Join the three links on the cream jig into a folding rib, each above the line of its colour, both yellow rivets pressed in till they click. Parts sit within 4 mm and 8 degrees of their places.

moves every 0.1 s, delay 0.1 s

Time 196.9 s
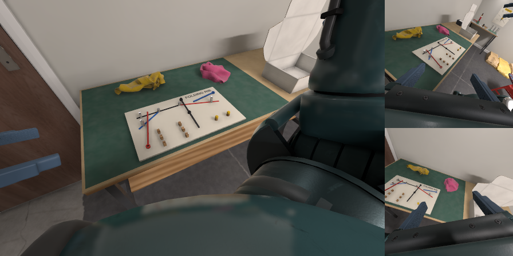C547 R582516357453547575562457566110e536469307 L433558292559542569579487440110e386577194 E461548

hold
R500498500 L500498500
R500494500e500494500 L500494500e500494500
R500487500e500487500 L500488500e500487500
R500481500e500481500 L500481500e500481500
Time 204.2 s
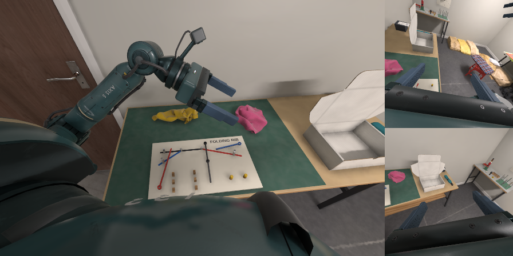C548 R651516214545547575587457475110e585468232 L525558317588542479483487402110e417577315 E524548

L500499500e481471506
Le482468506
Le484469505
Le486470504
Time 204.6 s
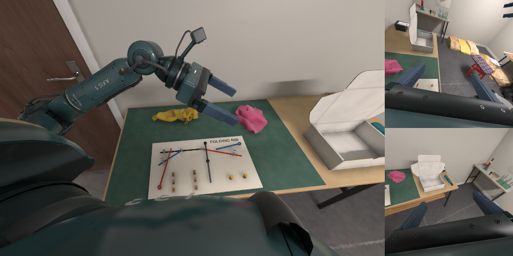C548 R651516214545547575587457475110e585468232 L525558317588543479483487402110e409564317 E524548

Le489472503
Le491473502
Le493475502
Le495475502
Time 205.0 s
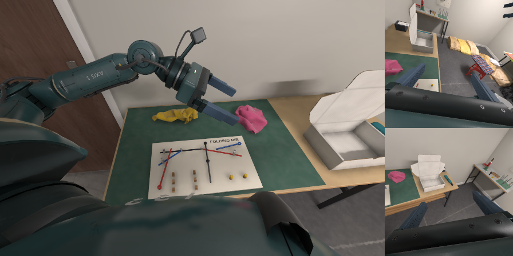C548 R651516214545547575587457475110e585468232 L525558317588542479483487402110e404553318 E524548

hold
hold
hold
L502510505501499499460
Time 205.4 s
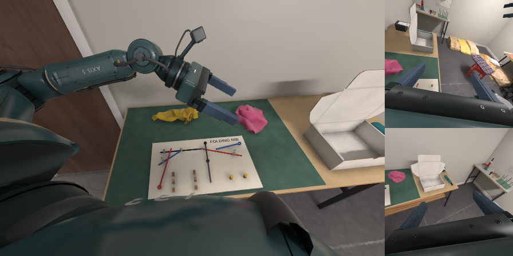C548 R651516214545547575587457475110e585468232 L525558317588542479483487402110e404549319 E524548

L504522510501498498460e499506498
L505536516500497498460
L506543520501496497460
L506548522501496497460
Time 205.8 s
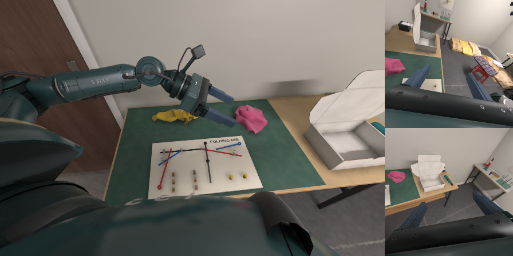C548 R651516214545547575587457475110e585468232 L527569322590540482486488402084e404552318 E524548

L506549523501496497460
L507550524501496496460
L507549523501495496460
L506550523501494497467
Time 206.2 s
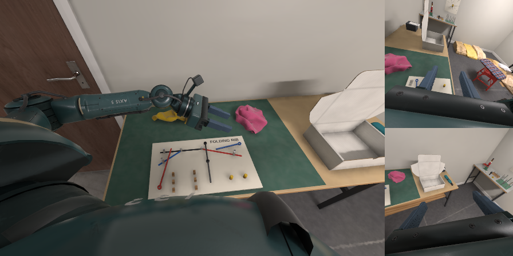C548 R651516214545547575587457475110e585468232 L530590332593535488491490401048e407563316 E524548

L506549523501494497500
L505550523501492498500
L504551522502489498500
L502549520502486499500
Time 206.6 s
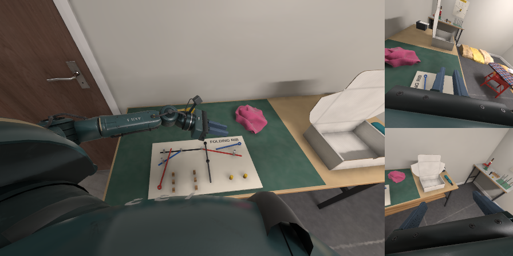C548 R651516214545547575587457475110e585468232 L532610341595532498501492400020e413577312 E524548

L501546518502483500500
L499536514502481502500
L498528508501481502500
L498516505501483502500e503478522
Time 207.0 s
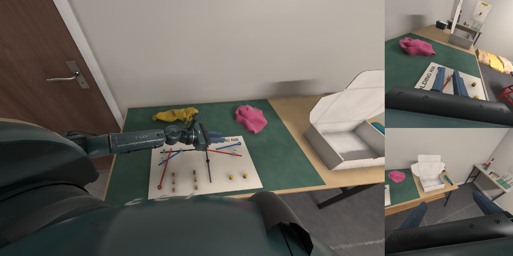C548 R651516214545547575587457475110e585468232 L532629348591532525528494404020e417586307 E524548

L496511503500483502500e505473527
L492508503499482504500e506477522
L492507499498482504500e508489512
L492505498499481504500e509497507
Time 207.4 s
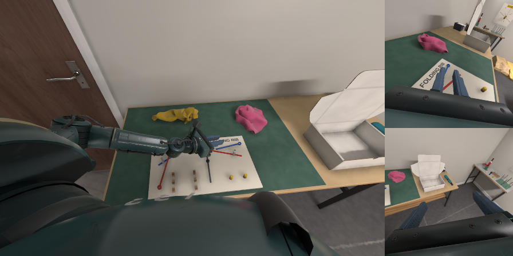C548 R651516214545547575587457475110e585468232 L530632349583536544548495413020e419579315 E524548

L493504497499481504500e510503503
L493504497498481504500
L493504498497481504500
L493504497497481503500
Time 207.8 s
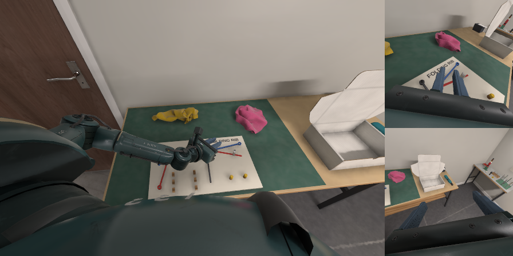C548 R651516214545547575587457475110e585468232 L527634348565541563570497429020e423579317 E524548

L492503498497481503500
L492503498497481503500
L492503497497482503500
L493503497497482502500
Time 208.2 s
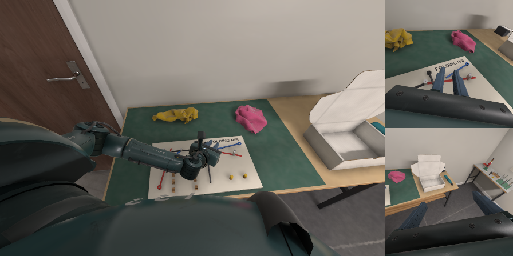C548 R651516214545547575587457475110e585468232 L524636347544547576587498451020e429584315 E524548

L492504497497481502500
L492504498497481502500
L492504497496481502500
L492503497496481501500
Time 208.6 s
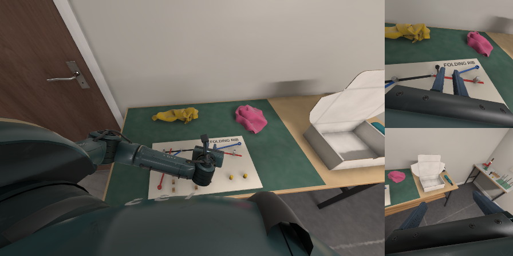C548 R651516214545547575587457475110e585468232 L520637346521552583597499476020e436590312 E524548

L492503497496482501500
L493505498497484501500
L495506498497487501500
L497510498498492500500
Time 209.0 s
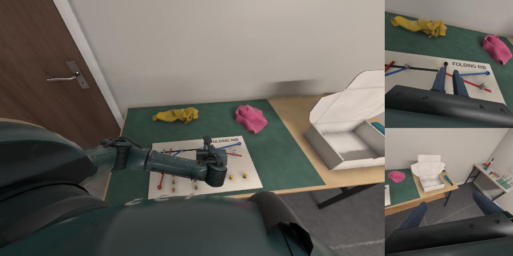C548 R651516214545547575587457475110e585468232 L517639344498557582600500503020e445595308 E524548

L498514500
L499512500500499500500
L500505500
hold
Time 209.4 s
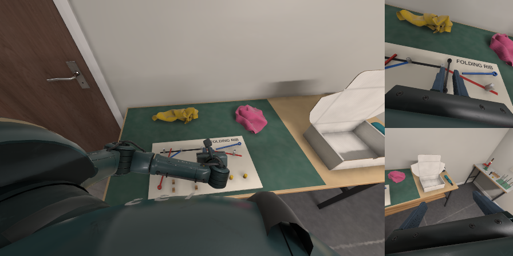C548 R651516214545547575587457475110e585468232 L517643344495557582600500506020e446597307 E524548

hold
L500508502
L500517503499501500500
L500519503
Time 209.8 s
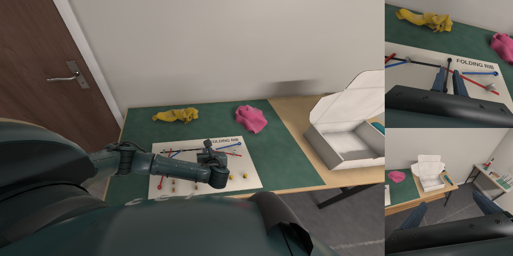C548 R651516214545547575587457475110e585468232 L517646345495557582600500506020e447597306 E524548

L500516502
L500513501
L501509500
L501505501
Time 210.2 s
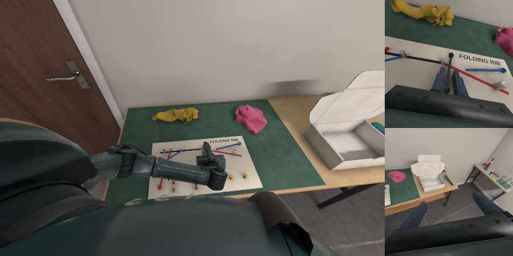C548 R651516214545547575587457475110e585468232 L517652345496558581600500505020e448598305 E524548

hold
hold
L499499500500500500480
hold
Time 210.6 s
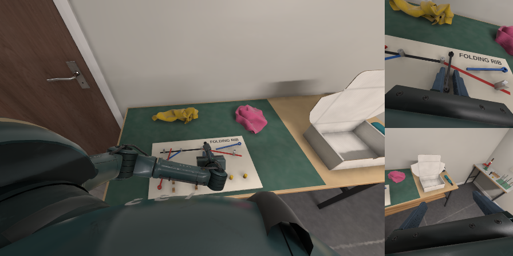C548 R651516214545547575587457475110e585468232 L517653346496558581600500505015e448598305 E524548

L500500500
hold
hold
hold
L500489500
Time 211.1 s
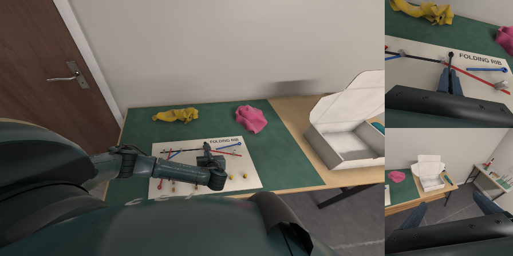C548 R651516214545547575587457475110e585468232 L517653346496558581600500505005e448598305 E524548

L500476500500501500500
L498467502500504500500e487488514
L496467502500508500500
L494479503500513500500
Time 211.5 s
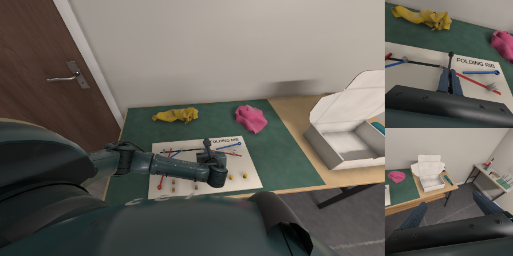C548 R651516214545547575587457475110e585468232 L516643346499558581600500501005e443594309 E524548

L493492503500517500500
L491499504501519500500
L491500503501519500500
L491500503500519500500
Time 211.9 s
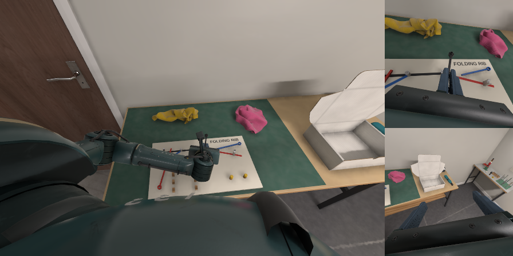C548 R651516214545547575587457475110e585468232 L514639347516558580598500480005e433589312 E524548

L492500503500519500500
L491500503500519500500
L491500503500519500500
L491500503500519500500
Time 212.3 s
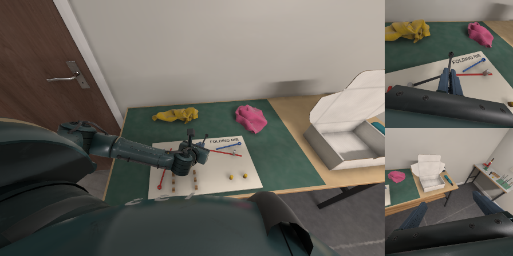C548 R651516214545547575587457475110e585468232 L510639348537558573589500454005e419581313 E524548

L492500503500519500500
L492500502500519500500
L491500502500519500500
L490500503500519499500
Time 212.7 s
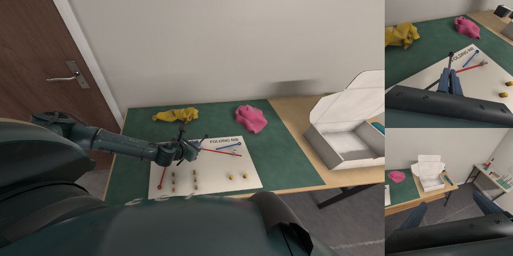C548 R651516214545547575587457475110e585468232 L506639349556558560573500432005e409572313 E524548

L491500503500519499500
L491500502500519500500
L491500501500519500500
L491499502500519500500
